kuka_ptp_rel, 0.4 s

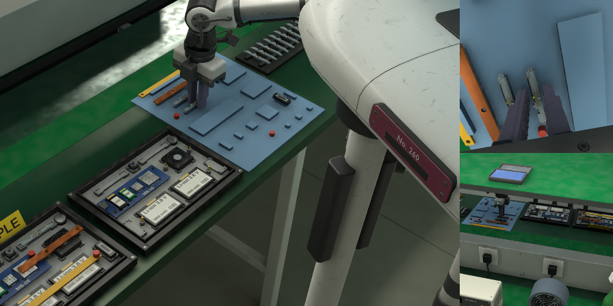R joints 41 94 -102 100 -88 77 -56, 751 72 20, 0 0 -100, -91 -41 -1, 18. Torso joints 579. Base. Camera -419 656 1040, 64 -38 -67, -44 -89 7

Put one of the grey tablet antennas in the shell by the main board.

GRIP(12.0)
